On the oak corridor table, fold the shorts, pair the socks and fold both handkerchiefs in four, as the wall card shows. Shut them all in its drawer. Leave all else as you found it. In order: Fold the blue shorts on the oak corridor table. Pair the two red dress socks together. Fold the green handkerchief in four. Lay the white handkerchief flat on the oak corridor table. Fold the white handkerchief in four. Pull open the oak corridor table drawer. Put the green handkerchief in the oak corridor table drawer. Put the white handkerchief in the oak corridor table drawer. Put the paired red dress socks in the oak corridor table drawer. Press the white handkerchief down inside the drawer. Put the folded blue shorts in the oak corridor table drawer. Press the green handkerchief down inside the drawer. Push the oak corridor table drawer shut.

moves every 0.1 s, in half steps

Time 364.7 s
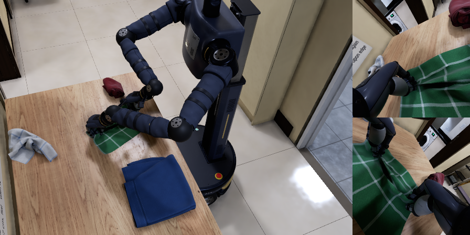C548 R468808533500600500408500538000t515535625i521549625m504550625r488547622l472550609e456743592 L432808500499600500589501454000t514462626i522449626m505451626r487453622l473451609e519737449

Rt502516495i499492497m500497498
Rt503528488i498485493m501493496
Rt505535483i497481491m501491496
Rm501492496
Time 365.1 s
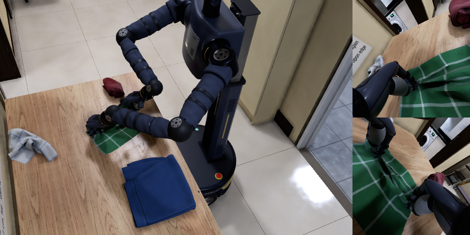C548 R468808533500600500408500538000t514537625i521548625m505548625r488547622l472549609e456743592 L432808500499600500589501454000t514462626i522449626m505451626r487453622l473451609e519737449

hold
Ri497482491m500492496
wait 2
Rt505533484
L501506498
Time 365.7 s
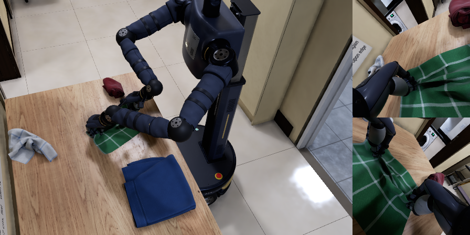C548 R468808533499600500408500538000t514539624i522549625m503548625r488547622l472549609e456743592 L432808500499600501589501454000t514462626i522449626m505451626r487453622l473451609e519737449

hold
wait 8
R497494501 L501494498
R497478501 L501478498
R500460500501498503500 L498460499
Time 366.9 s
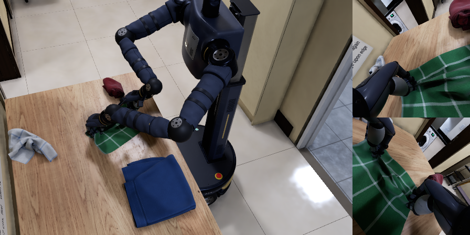C548 R467805533499600500408499538000t514539624i522549625m503548625r488547622l472549609e455742593 L432805500499600500589501454000t514462626i522449626m505451626r487453622l473451609e519737449

R502450501501494503500e487458495 L500448500501498503500
R499444502499490502500e480436496 L503444497501496503500
R492442503500486500500e478426500 L502442494500494500500
R489446506502484501500e480428507 L501446492501492498500
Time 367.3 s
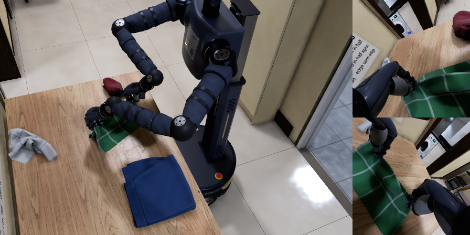C548 R466793533498600500405498530000t514539624i522549625m503548625r488547622l472549609e452730592 L432793499498600501590502457000t514462626i522449626m505451626r487453622l473451609e521732446

R486448508500484500500e483440515 L502446490500492500500
R484450507500482500500e485452522 L504450489500490500500
R485452505498478499500e484456530 L507450488502488501500
R479452505498476499500 L514452482503486499500e518474486
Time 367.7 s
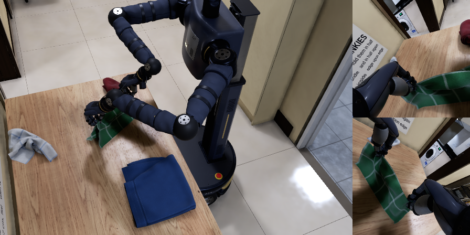C548 R463783535498600499401498516000t514539624i522549625m503548625r488547622l472549609e448719597 L433782497498600502593503464000t514462626i522449626m505451626r487453622l473451609e523727444

R475450503497474501500 L518452477504486500500
R471452504497474503500 L519454473504484500500
R469458503496472500500 L524458473504484500500
R465462501496472500500 L521462474502484501500
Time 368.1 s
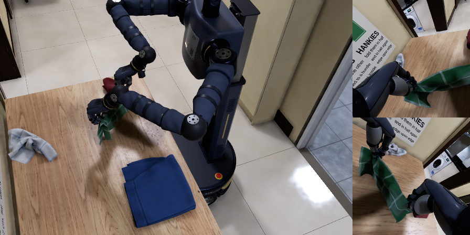C548 R457773535498600496400498496000t514539624i522548625m503548625r488547622l472549609e446710606 L438773491497600504597504476000t514462626i522449626m505451626r487453622l473451609e530723440

R465468501497474501500 L520468476502484501500
R467478498497474503500 L521480480504484500500
R465488495495472502500e494506549 L519488484504484500500
R464492493496472500500 L518492486502484501500
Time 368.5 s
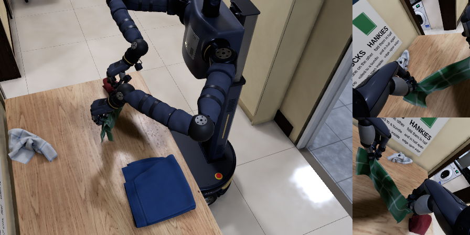C548 R449769534497600494403496476000t513539624i522548625m503548625r488547622l472549609e444708616 L442768487496600506599504488000t514462626i522449626m505450626r487453622l473451609e535720438

R462496492497474501500 L518494488501484503500
R462496492497474503500 L519496490501484503500
R461496489495472502500 L519496490503482503500
R459496488495472502500 L518496492503482503500
